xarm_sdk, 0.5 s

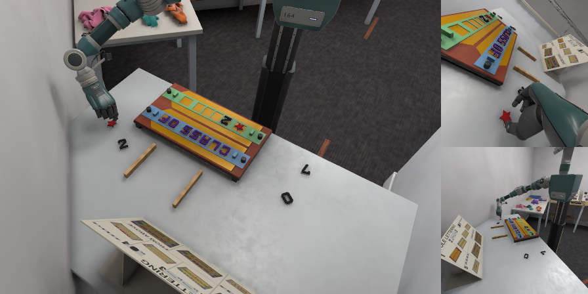R 377 -586 12, 0 -1 -100, 54 84 0, 19, tips 15 23 124, 15 70 126, 7 44 74, -10 40 66, -22 39 60. Base. Camera 1084 -85 886, -60 -7 -79, -20 98 6
arm.set_servo_cartesian([377.5, -585.7, 12.5, -179.8, 0.3, 147.3])
arm.set_gripper_position(167)
arm.move_thumb(14.6, 23.0, 124.2)
arm.move_index(15.4, 70.1, 125.5)
arm.move_middle(6.6, 43.6, 74.2)
arm.move_ring(-10.3, 40.1, 65.9)
arm.move_little(-21.7, 38.9, 59.7)
base.move(0.0, 0.0, 0.0)

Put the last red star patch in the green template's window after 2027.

arm.set_servo_cartesian([375.7, -584.9, -18.1, -179.8, 0.2, 146.8])
arm.set_gripper_position(166)
arm.move_thumb(14.4, 22.9, 124.2)
arm.move_index(15.3, 70.2, 125.5)
arm.move_middle(6.6, 43.6, 73.6)
arm.move_little(-21.5, 38.8, 59.8)
